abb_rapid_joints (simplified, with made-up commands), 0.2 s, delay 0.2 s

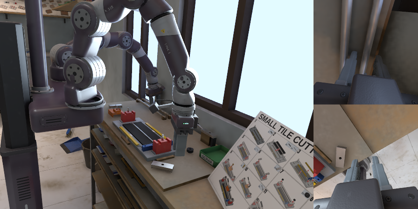R joints 46 10 39 103 1 28 -23, 290 -425 145, 0 0 -100, -39 -92 0, 28. L joints 9 61 16 61 4 31 77, 610 270 40, 20 0 -98, 98 0 20, 36. Torso joints 755. Base. Camera -117 -946 497, 49 82 -30, 86 -50 6
T_ROB_R: MoveAbsJ [46.0,9.9,39.5,102.6,0.5,28.0,-23.4], v10, fine, tool0;
T_ROB_R: g_MoveTo 27.8;
T_ROB_L: MoveAbsJ [9.3,61.2,15.9,60.6,3.9,30.7,77.5], v10, fine, tool0;
T_ROB_L: g_MoveTo 36.4;
Set_torso [754.9];
Set_base [0.0,0.0,0.0];

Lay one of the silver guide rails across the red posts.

T_ROB_R: MoveAbsJ [46.0,9.9,39.5,102.6,0.5,28.1,-23.3], v10, fine, tool0;
T_ROB_L: MoveAbsJ [9.3,61.8,16.1,60.2,4.0,30.0,77.4], v20, fine, tool0;
Set_base [0.0,-0.1,0.0];
